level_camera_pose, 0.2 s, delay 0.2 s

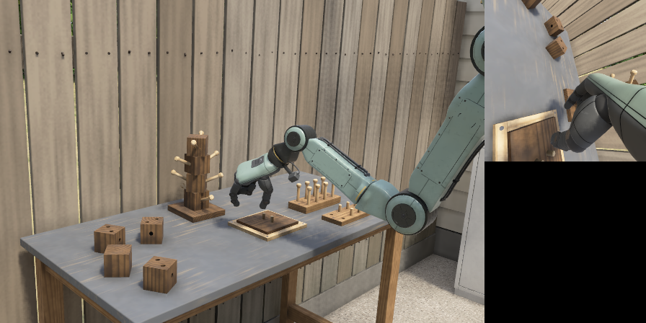R 41 482 1438, 0 91 40, -100 -3 5, 37, tips 19 18 149, 19 95 150, 8 53 89, -14 48 79. Camera 569, 1 24 97, 100 -4 0
R510621610500591540400497505037t500500500i500500500m500500500r500500500

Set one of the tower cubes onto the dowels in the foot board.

R488618601498592538400497502050t500491500i500509500m500500501
